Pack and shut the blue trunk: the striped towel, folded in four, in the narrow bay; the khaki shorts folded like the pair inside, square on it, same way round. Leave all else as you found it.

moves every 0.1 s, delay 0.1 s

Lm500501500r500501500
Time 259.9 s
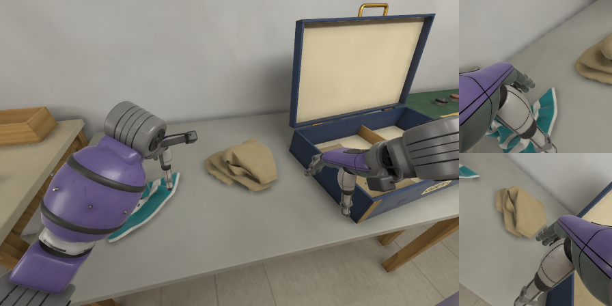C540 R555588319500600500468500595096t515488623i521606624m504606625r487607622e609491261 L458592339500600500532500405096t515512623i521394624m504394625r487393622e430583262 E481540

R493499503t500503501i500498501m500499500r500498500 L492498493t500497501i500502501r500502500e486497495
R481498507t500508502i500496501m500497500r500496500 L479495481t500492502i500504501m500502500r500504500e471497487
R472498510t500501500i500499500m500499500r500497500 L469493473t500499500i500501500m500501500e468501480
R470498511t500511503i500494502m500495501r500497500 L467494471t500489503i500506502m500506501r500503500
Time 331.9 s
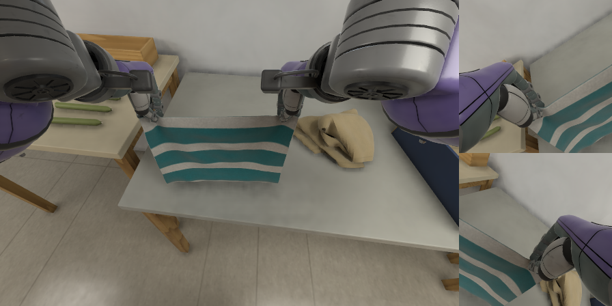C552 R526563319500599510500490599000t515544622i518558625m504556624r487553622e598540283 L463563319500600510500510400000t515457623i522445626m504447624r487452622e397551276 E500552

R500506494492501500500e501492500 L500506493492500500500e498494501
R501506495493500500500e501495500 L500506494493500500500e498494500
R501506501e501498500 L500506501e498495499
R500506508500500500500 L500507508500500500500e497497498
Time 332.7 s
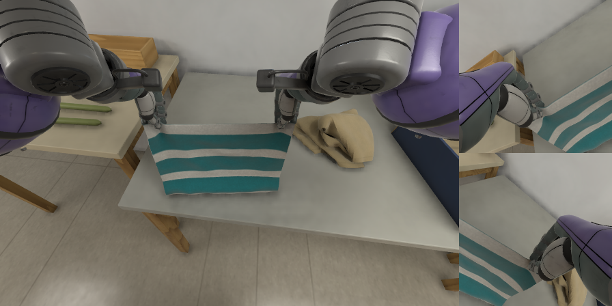C552 R526569321500600503500497600000t515543622i518558625m504556624r487553622e598539283 L463569322500600502500502400000t515457623i522445626m504447624r487452622e396549276 E500552

R500507511502500500500 L500506511502500500500
R500507511502500500500 L500507511502500500500
R500507511502500500500 L499508511502500500500
R501508511 L500508511
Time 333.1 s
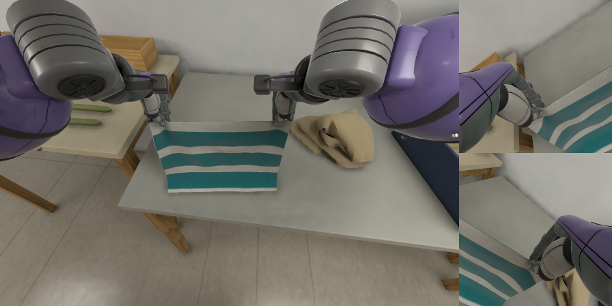C552 R526572326500600505500495600000t515544622i518558625m504556624r487553622e598541283 L463572327500600505500505400000t515457623i522445626m504447624r487452622e396551275 E500552

R500509511501500500500 L500508510501500500500
R500508512502500501500 L500508511501500500500
R500508511 L500508511502500500500
R501508511501500500500 L500509511
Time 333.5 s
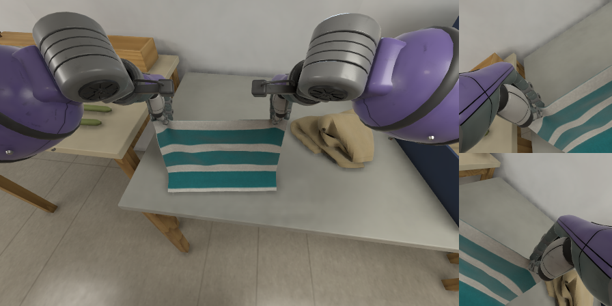C552 R526576332500600507500493600000t515544622i518558625m504556624r487553622e597544282 L463576332500600507500507400000t515457623i522445626m504447624r487452622e397554275 E500552

R501509511501500500500 L500509511501500500500
R500509512502500500500 L500509512501500500500
R500512513 L499511513
R500514515500500500500 L499514515500500500500
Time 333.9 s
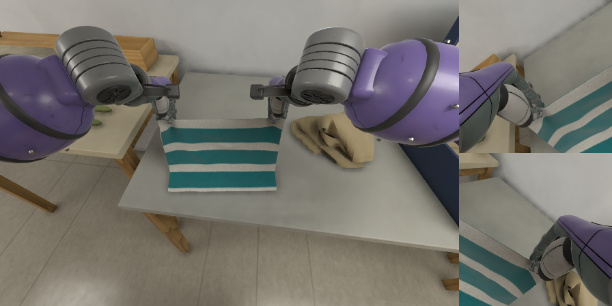C552 R526579337500600509500491600000t515544622i518558625m504556624r487553622e597546283 L463579337500600508500508400000t515457623i522445626m504447624r487452622e398555276 E500552

R500516516499500500500 L500516516499500500500
R501514515499500500500 L500514515
R501509509 L500509509
R500503503 L500503503
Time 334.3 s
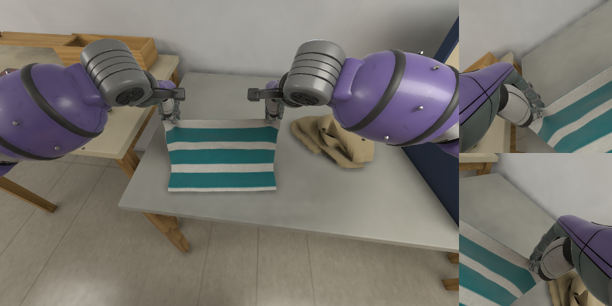C552 R526586343500600507500493600000t515544622i518558625m504556624r487553622e595548283 L463586343500600507500507400000t515457623i522445626m504447624r487452622e400558276 E500552

R500500500
hold
hold
R500506507 L500506507
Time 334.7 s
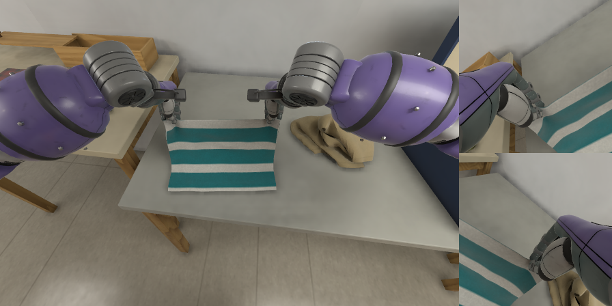C552 R526586343500600507500493600000t515544622i518558625m504556624r487553622e595549283 L463586343500600507500507400000t515457623i522445626m504447624r487452622e400558277 E500552

R500513514499500500500 L500513514499500500500
R500516517 L499516516
R500516517499500500500 L499516516499500500500
R501516516 L500516516499500500500
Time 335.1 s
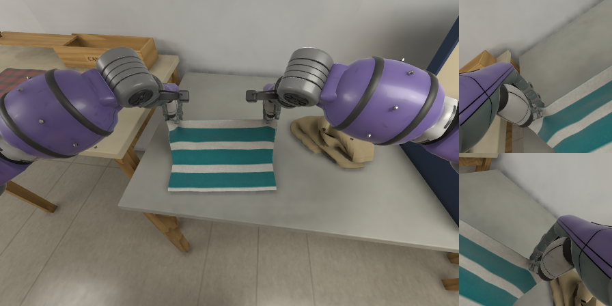C552 R526591349500600506500494600000t515544622i518558625m504556624r487553622e593551284 L463591349500600506500506400000t515457623i522445626m504447624r487452622e402560277 E500552

R500515515499500500500 L500515516
R500515516 L500515516499500500500
R500515516 L499516516
R501516516499500500500 L500516516
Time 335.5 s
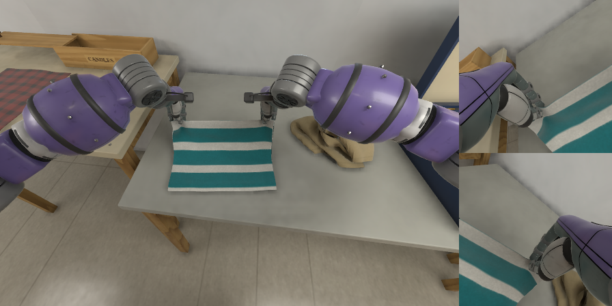C552 R526598356500600504500496600000t515543622i518558625m504556624r487553622e589553286 L463598356500600504500504400000t515457623i522445626m504447624r487452622e406562280 E500552

R501515516 L500515516499500500500
R500516516 L500516516
R500516516500500500500 L500515516
R500515516499500500500 L500516516500500500500
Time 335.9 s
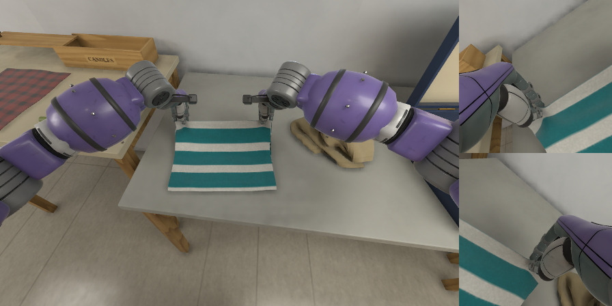C552 R526606364500600503500497600000t515543622i518558625m504556624r487553622e584556288 L464606364500600502500502400000t515457623i522445626m504447624r487452622e412564283 E500552

R500515516 L499515516499500500500
R501515516499500500500 L499515516
R500516516 L500516516499500500500
R500516516 L500515516
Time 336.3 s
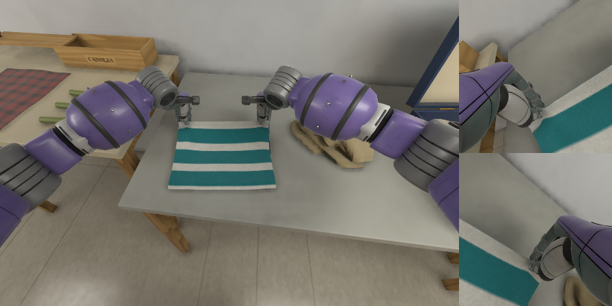C552 R526612370500600501500499600000t515543622i518558625m504556624r487553622e579558290 L463612370500600501499501400000t515457623i522445626m504447624r487452622e416565285 E500552

R501515515500501500500 L500514515
R500513512 L500513513
R500510510500500500500 L499511510
R501509508 L499509508
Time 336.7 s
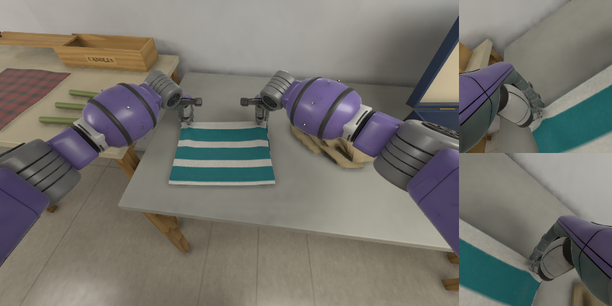C552 R526619376500600500501500600000t515543622i518558625m504556624r487553622e571560292 L463619377500600500499500400000t515457623i522445626m504447624r487452622e424566288 E500552

R500509508 L500509507
R500510508 L500509508
R500508508 L500509508
R501505504
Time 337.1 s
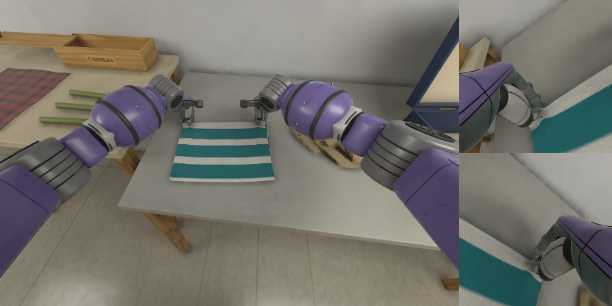C552 R526622379500600500501500600000t515543622i518558625m504556624r487553622e568561293 L464622380500600500499500400000t515457623i522445626m504447624r487452622e427566289 E500552

Re500497502
L499500500
hold
hold
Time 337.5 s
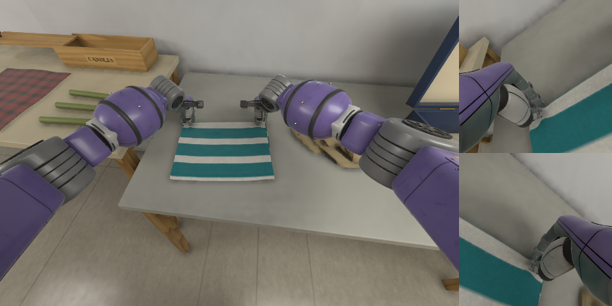C552 R526623380500600500501500600000t515543622i518558625m504556624r487553622e567560293 L464623380500600501499501400000t515457623i522445626m504447624r487452622e428566289 E500552

R500501501t504525487 L500500501t504473486i497521490
R500500502t502514494i502488496m500497499r500503500 Lt503483493i498514494m500504498r500497500
R500500502t501498500i502497499m500502500r500507500 L500500502t501501500i498501498m500496500r500490501
R500500502t500491502i502501500m500504501r500507500 L500500502t500506502i499499499m500497501r500492500
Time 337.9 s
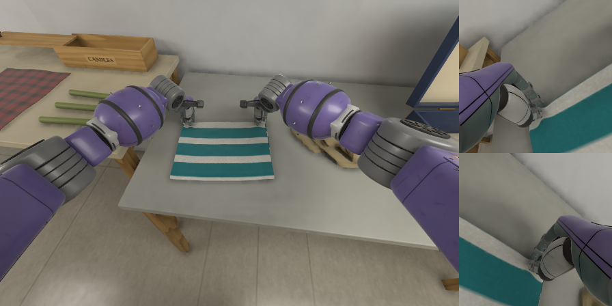C552 R526623380500600500501500600000t515543622i519558625m504556624r487554622e566560293 L463623381500600501500501400000t515457623i523444626m504446624r487450622e429566289 E500552

R500500502t499486502i502505500m500508501r500509500 Lt500513502i498493499m501491501r500490500
R500499502t499489502i502504500m500504501r500503500 L500500501t501509502i499497499m501496501r500496499
Rt500490501i501507501m500507501r500507500 L500500502t500510500i499492499m500493500r500492500
R500500501t500498500i500502500m500502500r500502500 Lt500502500i500499500m500499500r500497500
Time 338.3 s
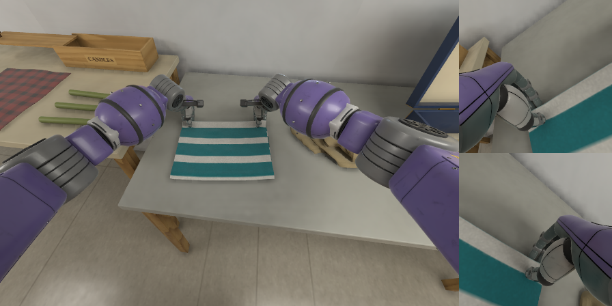C552 R526623381500600500501500600017t515530625i521562625m504562625r487562622e566560294 L463623381500600500500500400014t515468625i521439625m504439626r487440621e429566290 E500552

R500500502t500495500i500506500m500506500r500507500 L500500502t500505500i500494501m500494500r500493500
R499498502t500499500i500501500m500501500r500502500 L500498502t500502500i500498501m500498500r500497500
R499491501t500495500i500506500m500505500r500505500 L500491501t500507500i500493500m500493500r500493500
R500483500t500498500i500502500m500502500r500501500 L500483500t500501500i500499500m500499500r500499500
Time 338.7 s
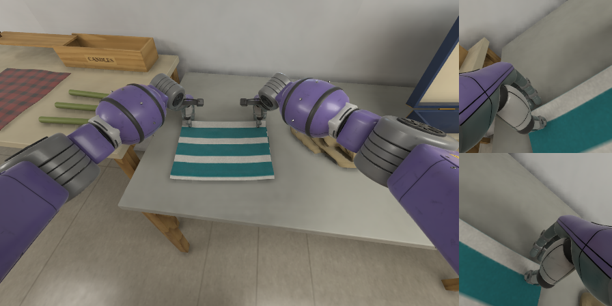C552 R526622382500600500501500600026t515526625i521567625m504567625r487568622e565560294 L464622382500600500499500400023t515472625i521434626m504434625r487434621e430566290 E500552

R500479500t500496500i500505500m500505500r500504500 L500479500t500505500i500495500m500494500r500495500
R500480500m500503500 L500480500e494490504
R501489500 L500488500499500500500
R500496500 L500496500m500499500
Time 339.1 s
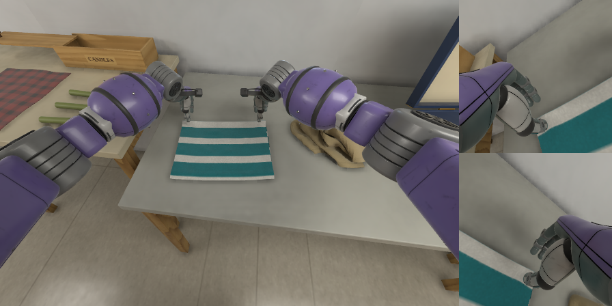C552 R526614382500600500501500600034t515522625i521572625m504572625r487572622e568556295 L463614382500600500499500400034t515477625i521429626m504428625r487428622e427562291 E500552

hold
hold
R496498496500493500500t500499500r500501500 L504498490500507500500t500501500i500499500r500499500
R492497491500486500500m500501500 L508497479500514500500m500499500
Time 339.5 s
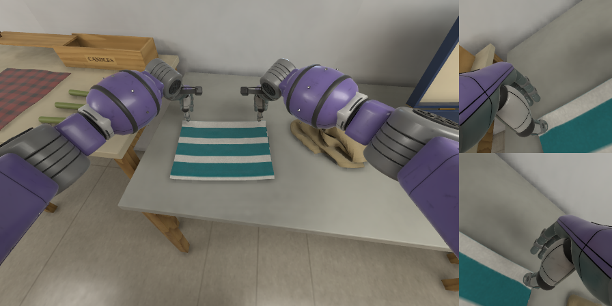C552 R526614382500600500499500600035t515522625i521572625m504572625r487572622e568556295 L464614382500600500498500400035t515478625i521429626m504428625r487428622e427562291 E500552

R490496489500483500500 L509496475500517500500
R490496490500483500500t501499500i500501500r500501500 L510496474500517500500t500501500i500499500r500499500
R490496490500483500500 L510497474500517500500
R490497490500483500500t500498500m500501500r500501500 L510497475499517499500t500502500i500499500m500499500r500499500
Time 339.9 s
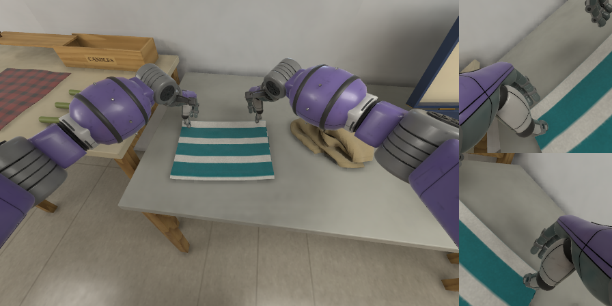C552 R521612377500600501471500596037t515521625i521573625m504573625r487573622e573556293 L468612369499600501471501404037t515479625i521427626m504427625r487427622e417564285 E500552

R490496490500483500500t500499500 L510496475499517499500
R490496490499484501500t500499500i500501500r500501500e505495500 L510496475500517500500i500499500m500499500r500499500
R490496490499484501500 L510496475500517500500
R490496490500483500500t500499500m500501500 L510497475499517500500i500499500m500499500r500499500e488495494
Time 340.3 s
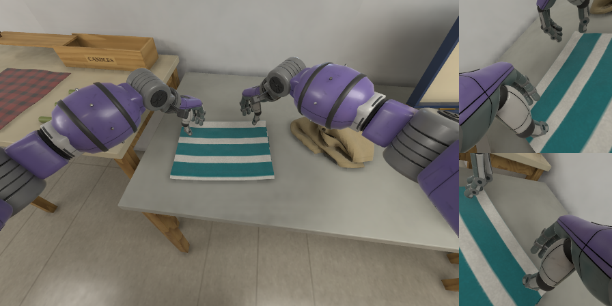C552 R517610373500600500451500587039t515520625i521573626m504574625r487574622e574555293 L472610360500600501450501413039t514480625i521426626m504426626r487426622e412564282 E500552

R490497489500483500500 L510496475499517500500
R490497490500483500500t500499500i500501500r500501500 L510496475499517499500t501501500i500499500r500499500
R490497490499483500500t500499500 L510497475499517499500
R490496490499484500500t500499500m500501500r500501500 L509497476500516500500t500502500i500499500m500499500r500499500
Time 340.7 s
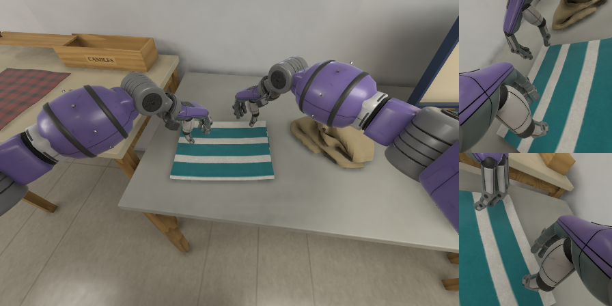C552 R512609368500600500428500569040t515519625i521575626m504575625r487575622e575555293 L477609347500600500427500432041t515481625i521425626m504425626r487425622e406563279 E500552

R490496490500484500500t500499500 L510496475500517500500t500501500
R490496490500483500500t500499500i500501500r500501500 L509496475499517500500t500501500i500499500r500499500
R490496490500483500500t500499500 L510496475499517500500
R490496490500483500500t500499500i500501500m500501500r500501500 L510496476499517500500t500501500i500499500m500499500r500499500
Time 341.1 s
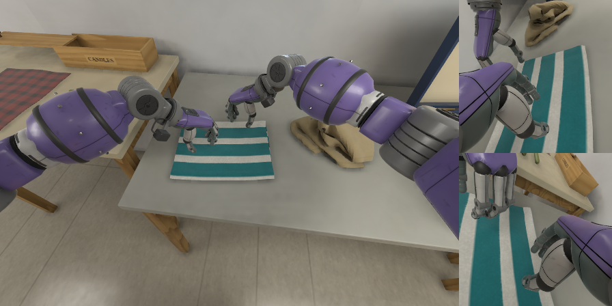C552 R508607364500600500414500551042t515518624i521575626m504576625r487576622e573555293 L481607338500600501414500450042t515482625i521425626m504424626r487424622e404562278 E500552

R490497490499484500500t500499500 L509496476499516500500
R490496490499484500500t500499500i500501500r500501500 L510496476500516500500t500501500i500499500r500499500
R490496490500483500500 L510497474500517500500
R490497490500483500500t500499500i499501500m500501500r500501500 L509497475499517500500t500501500i500499500m500499500r500499500
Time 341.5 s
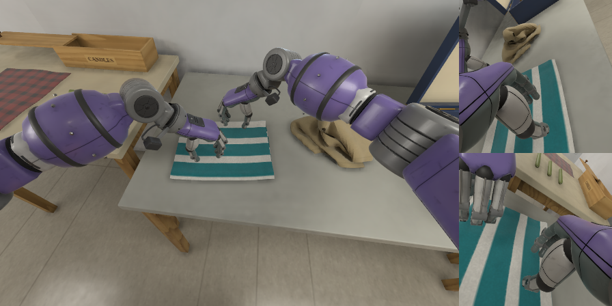C552 R504605359500600500404500528044t515518624i522576626m504576626r487577622e570555295 L485605327500600501404500473044t515483625i521424626m504424626r487423622e404562277 E500552

R490496490500483500500 L510496475499517500500
R490496490500484500500i500501500 L510496477500516500500e501497503
R495498494500491500500 L505498486500509500500
hold
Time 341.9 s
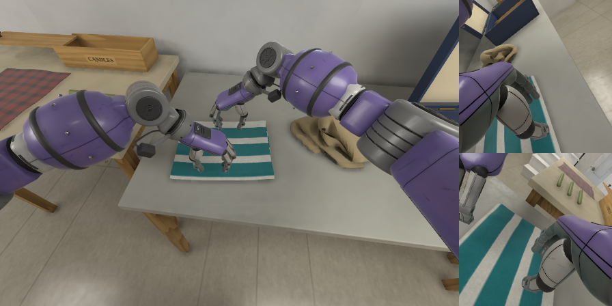C552 R499604355500600500400500504045t515517624i521577626m504577626r487577622e564554296 L489604316500600501400500497046t515483625i521423626m504423626r487422622e404561278 E500552

hold
L500500500499500500500
R500500500
hold
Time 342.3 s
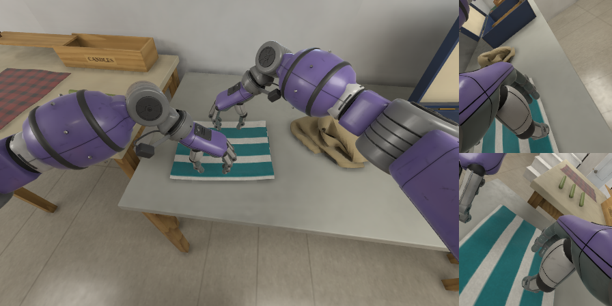C552 R499604355500600500400500504045t515517624i521577626m504577626r487577622e564554296 L489604316500600500400500497046t515483625i521423626m504423626r487422622e404561278 E500552

B501500500
B510500500
B524500500
B534500500
B535500500
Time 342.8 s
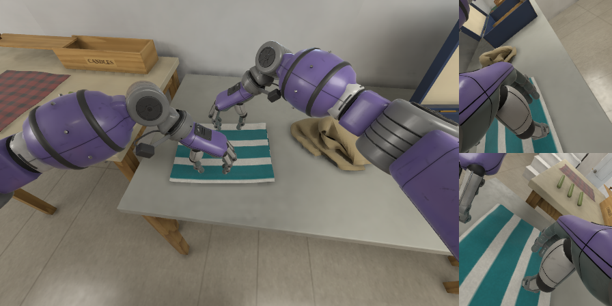C552 R499603355500600501400500504045t515517624i521577626m504577626r487577622e564554299 L489603316500600500400500497046t515483625i521423626m504423626r487422622e404561281 E500552

B525500500
hold
hold
hold
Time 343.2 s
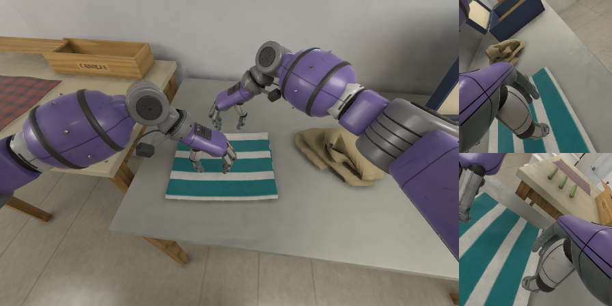C552 R499604355500600500400500504045t515517624i521577626m504577626r487577622e564554295 L489604316500600499400500497046t515483625i521423626m504423626r487422622e404561277 E500552

hold
hold
hold
hold
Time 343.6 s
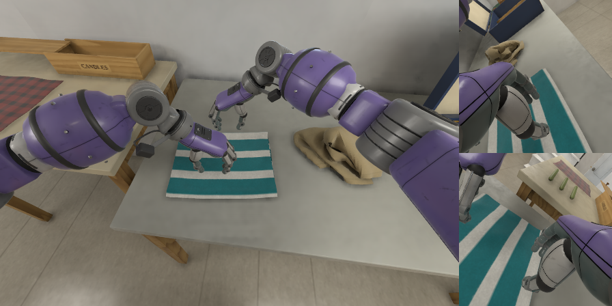C552 R499604355500600500400500504045t515517624i521577626m504577626r487577622e564554296 L489604316500600500400500497046t515483625i521423626m504423626r487422622e404561278 E500552

L500500500
hold
hold
R497510500500499500500 L504510500500501500500
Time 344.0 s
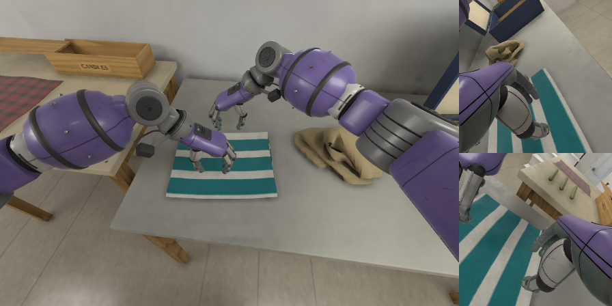C552 R499604355500600500400500504045t515517624i521577626m504577626r487577622e564554296 L489604316500600500400500497046t515483625i521423626m504423626r487422622e404561278 E500552

R494521501 L507521500
R493526502500499500500 L508526500500501500500
R493525502500498500500 L508525501500502500500
R492525501500498500500 L509525500
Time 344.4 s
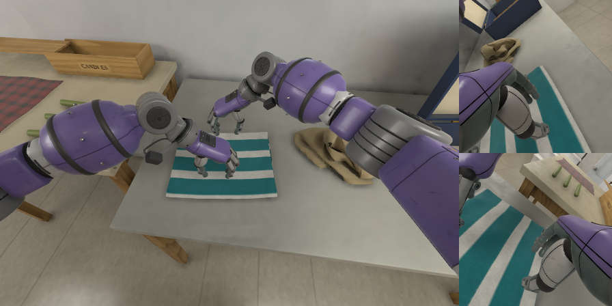C552 R498611355500600500400500503045t515517624i521577626m504577626r487577622e560557296 L491611316500600500400500498046t515483625i521423626m504423626r487422622e406565278 E500552

R493524501500498499500 L508523500501501500500
R496517501 L505517500501501500500
R499510501 L501510500
R500507500 L500508500
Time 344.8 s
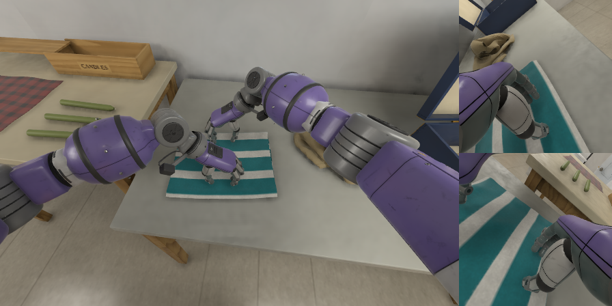C552 R495621356500600500400500500045t515517624i521577626m504577626r487577622e552560296 L495621316500600500400500500046t515483625i521423626m504423626r487422622e410570278 E500552

R500507500 L500508500
R500507500 L500507500
R500507500 L500506500
L500504500
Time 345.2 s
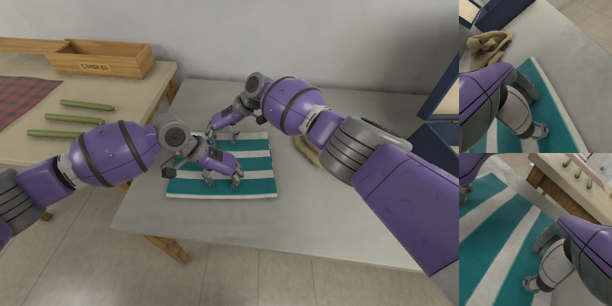C552 R495624356500600500400500500045t515517624i521577626m504577626r487577622e551561295 L495624316500600500400500501046t515483625i521423626m504423626r487422622e411571277 E500552

R500502500
Rm501500500
Rt501499500 Lt500501500
Rt500501500r500498500 Lt500499500i500501500r500502500
Rt501506500i500497500m500498500r500494500 Lt500494499i500503499m500502499r500507500
Rt501512498i499494499m500497499 Lt501490498i500506499m500503499
Rt501516497i499491499m500495499 Lt501487498i500507499m500504499
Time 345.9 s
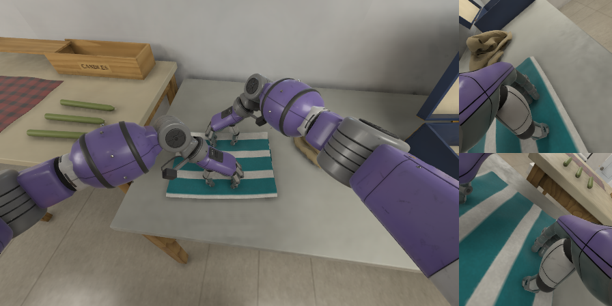C552 R495624356500600500400500500044t515517624i521577625m504577625r487575622e551561295 L495624317500600500400500500045t515483624i521424625m504423625r487425622e411571277 E500552

Rt501516496i499490498m500495499r500497500 Lt501487498i500507499m500504500
Rt501510498m500495500r500497500 Lt501485497i500509499m500505500r500502500
Ri500495499m500496500r500496500 Lt501487497i500509498m500506499r500503500
Rt500501500m500497500r500496500 Lt501492498i500507499r500504500
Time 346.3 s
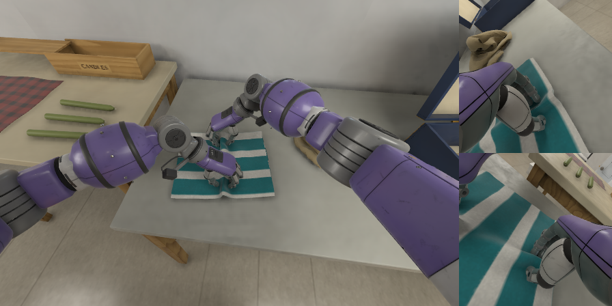C552 R495625356500600500400500500020t516534621i520567624m504571624r487570622e551561295 L495624317500600500400500500024t516468622i521431624m504428624r487430622e411571277 E500552

Rt500502500i500497500m500497500r500496500 Lt500497500m500504500r500505500
Rt500503500i500497500m500497500 Lt500500501
Rt500505500i500496500m500497500r500498500 L500501500t500498500i500504500m500503500r500503500
Rt500510497i500493498m500495499r500498500 Lt500496499i500505499m500503500r500503500
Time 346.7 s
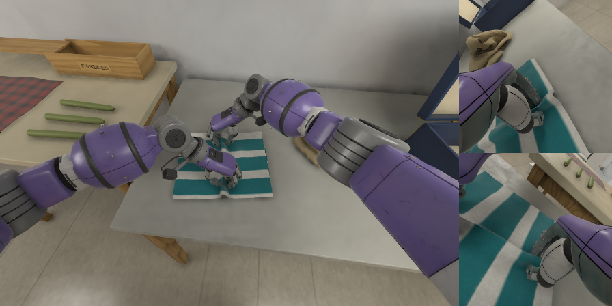C552 R495625356500600500400500500015t516536622i520565624m504567624r487565622e551561295 L495625317500600500400500500014t516464622i521436624m504433624r487435622e411571277 E500552

Rt501512496i500491498m500494499r500497500 Lt501494498i500506499m500504500
Rt501511496i500491498r500497500 Lt501491497i500507498m500505499r500503500
Rt501512495i500490497m500495499 Lt501488496i499509498m500505499
Rt501516494i500488497m500494499r500498500 Lt502483493i499512496m500506498
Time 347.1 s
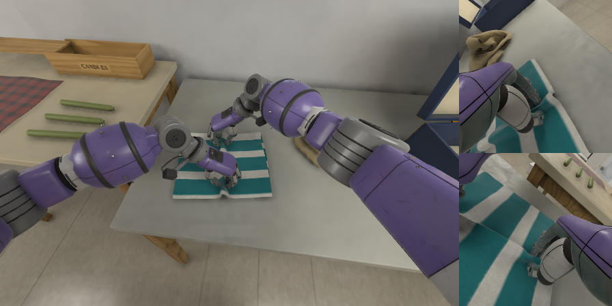C552 R495625356500600500400500500008t516539621i521562624m504564624r487562622e551561295 L495624317500600500400500500010t516462621i521438624m504436624r487438622e411571277 E500552

Rt502518492i499486495m500493498 Lt502481492i499514496m500507498r500502500
Rt502520491i499485495m500493498r500498500 Lt503479491i500515495m500508498
Rt502522490i499484494m500492497r500497500 Lt503479490i500516494r500502500
Lt503478490i500517494m501509497r500503500
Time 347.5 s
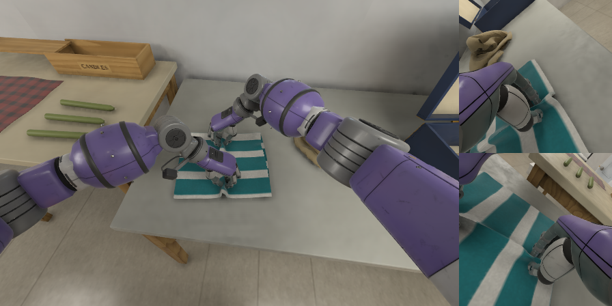C552 R495625356500600500400500500005t516541621i520561624m504562624r487560622e551561295 L495624317500600500400500500006t515459621i521440624m504438624r487440622e411571277 E500552

Ri500483494m500491498 Lt503477490
Rt503522489r500498500 Lt503477489i499517494r500503500
Ri500482493m501491497 Lt503476489i498518493m500510497
Rt503523489i499482493m501491497r500498500 Lt503476488r500503500
hold
Ri498482493r500498500 Lt504475488i500519493m500511496
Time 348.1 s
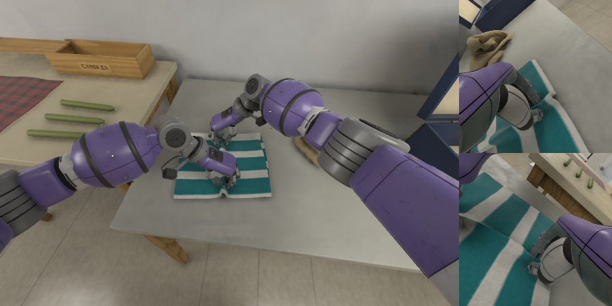C552 R495624356500600500400500500004t516541621i521561625m504561625r487557622e551561295 L495624317500600500400500500004t515459622i521441625m504439625r487444622e411571277 E500552

Rt502524488m500490496 Lr501502499
Ri499481493 Li500519492
Lt503474487i499520492m501511495r500502499
Rr501498499 Lt503473487r500502500
Rt503525488i498481492
hold
Rm500490496 Lm501511495r500502500
hold
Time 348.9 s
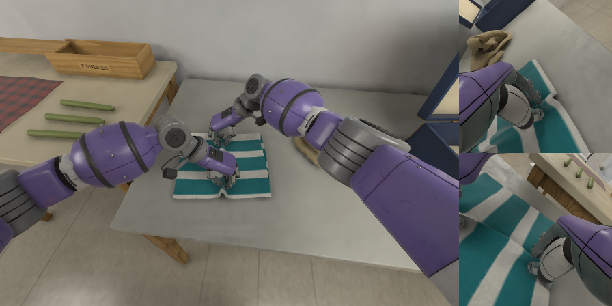C552 R495624356500600500400500500004t516541622i520560625m504560625r488556622e551561295 L495624317500600501400500500003t517459623i523441626m504440625r487446622e411571277 E500552

hold
R500496501m501490496 L499497498
R500490501 L500491498
R500486501t503526487 L500487499
R500484501i500480492 L500485500t502472486
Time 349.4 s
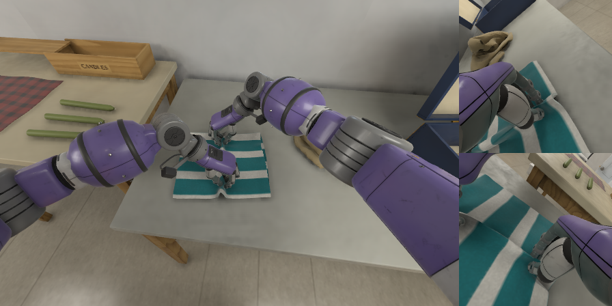C552 R495622356501600500400501500003t516541622i519560625m503559625r488555622e552561295 L495622317500600500400500500003t517459623i524441626m504440625r487447622e410570277 E500552

R500483501r500499500 L500484500
R500484501 L500485499i496520491
R500484501t504526487m501490496 L500485499m500512495
R500484501r500499500e506491503 L500486499e497491504
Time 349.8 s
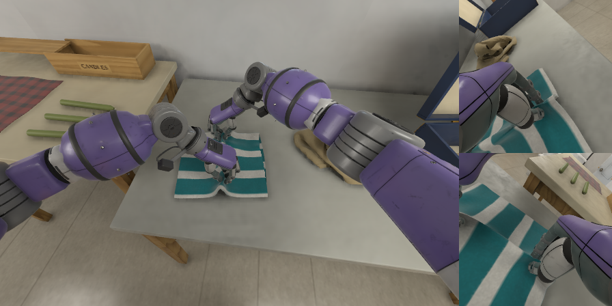C552 R495616356501600500400501500003t515542622i518560625m504559625r488555622e555559296 L495616317500600501400500500003t517459623i523441626m504440625r487447622e410568278 E500552

R500484502e505490503 L500485499i498521491
R500485501i502479492r500499500 L500486500
R500490501 L500492500
hold
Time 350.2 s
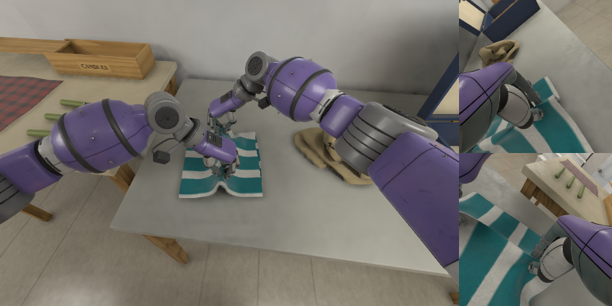C552 R495610356501600500400501500003t516541622i519560626m504559625r488554622e557556297 L494609317500600500400500500003t516459623i522441626m503441625r487447622e409564280 E500552

Rt502527486r500499500
Rm500490495
R500498500m500490496 L501499500
R500492500 L501492499
R500486499t501528486r500499500 L500485499
